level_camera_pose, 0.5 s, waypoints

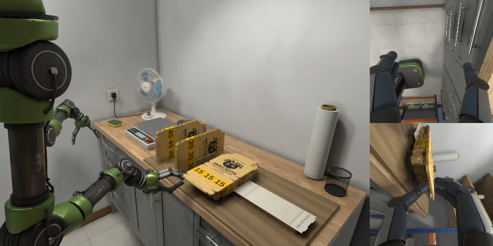R -20 545 780, 97 4 25, 4 -100 1, 13, tips 0 -16 145, 12 14 146, -12 14 146. L -629 611 1317, 1 100 3, 85 -2 52, 126, tips 0 75 145, 12 -74 147, -12 -74 147. Base. Camera 1538, 0 36 93, 100 0 0
R495636445597504525504400501013t500500500i500500500m500500500 L343653579501600503585498552126t500500500i500500500m500500500 B500500500

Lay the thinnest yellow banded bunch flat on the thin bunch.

R507633441595514526513401504014t500499500i500501501
